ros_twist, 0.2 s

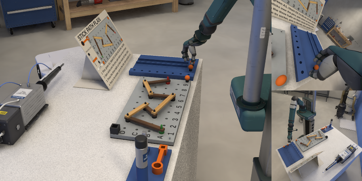R 599 309 993, 0 0 -100, 88 48 0, 32, tips 15 24 124, 24 71 125, 6 70 125. Base. Camera -1090 468 1774, 87 6 -49, 5 -100 -4

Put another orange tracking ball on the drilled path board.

twist: {linear: {x: 0.225, y: -0.043, z: -0.001}, angular: {x: 0.00, y: 0.03, z: -0.22}}
gripper: {position: 0.032}
thumb: {thumb_x: 0.000, thumb_y: 0.000, thumb_z: 0.000}
index: {index_x: 0.000, index_y: 0.000, index_z: 0.000}
middle: {middle_x: 0.000, middle_y: 0.000, middle_z: 0.000}
cmd_vel: {linear: {x: 0.000, y: 0.000}, angular: {z: 0.00}}
